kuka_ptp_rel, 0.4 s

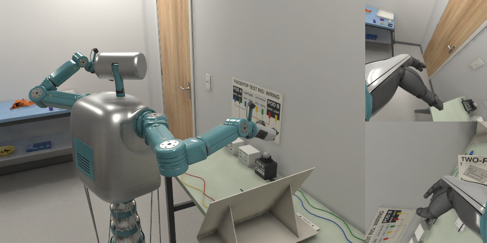R joints 92 123 -81 124 -95 27 -57, 409 -515 387, 85 51 -11, 39 -76 -51, 21, tips 15 22 125, 15 72 126, 6 43 74. L joints 92 133 -40 131 -71 72 -74, 280 458 484, 72 -46 -52, -33 -88 33, 96, tips 15 12 123, 21 -106 124, 4 -106 125. Torso joints 335. Base. Camera -593 -1160 849, 61 71 -35, 75 -66 -4

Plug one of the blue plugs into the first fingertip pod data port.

R: PTP_REL {A1 -11.12, A2 -8.77, A3 6.53, A4 -4.45, A5 23.50, A6 -10.63, A7 11.44}
R: GRIP(20.7)
L: PTP_REL {A1 0.09, A2 0.05, A3 -0.16, A4 0.10, A5 -0.06, A6 -0.06, A7 -0.01}
